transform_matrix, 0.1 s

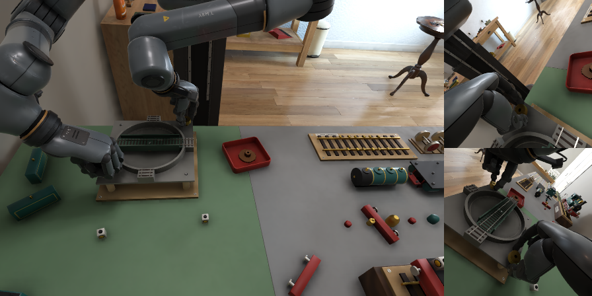R 538 -268 79, 0 0 -100, 4 100 0, 13, tips 17 26 123, 25 67 124, 6 44 74, -13 41 66. L 373 -85 82, 0 -1 -100, 85 -53 0, 9, tips 17 -28 123, 25 -62 125, 6 -45 64, -14 -43 57. Base. Camera 903 -113 510, -68 18 -71, 17 98 9
right matrix: -0.999 0.043 0.004 0.538 0.043 0.999 0.001 -0.268 -0.004 0.001 -1.000 0.079; gripper: 0.013; thumb: 0.017 0.026 0.123; index: 0.025 0.067 0.124; middle: 0.006 0.044 0.074; ring: -0.013 0.041 0.066
left matrix: 0.526 0.851 -0.001 0.373 0.851 -0.526 -0.007 -0.085 -0.007 0.003 -1.000 0.082; gripper: 0.009; thumb: 0.017 -0.028 0.123; index: 0.025 -0.062 0.125; middle: 0.006 -0.045 0.064; ring: -0.014 -0.043 0.057
base: 0.000 0.000 0.000

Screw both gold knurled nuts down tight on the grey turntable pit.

right matrix: -0.985 -0.170 0.003 0.537 -0.170 0.985 0.001 -0.267 -0.003 0.000 -1.000 0.080; gripper: 0.009; thumb: 0.017 0.029 0.123; index: 0.025 0.065 0.124
left matrix: 0.698 0.716 -0.001 0.371 0.716 -0.698 -0.003 -0.086 -0.003 0.001 -1.000 0.081; gripper: 0.000; thumb: 0.019 -0.041 0.120; index: 0.023 -0.050 0.120
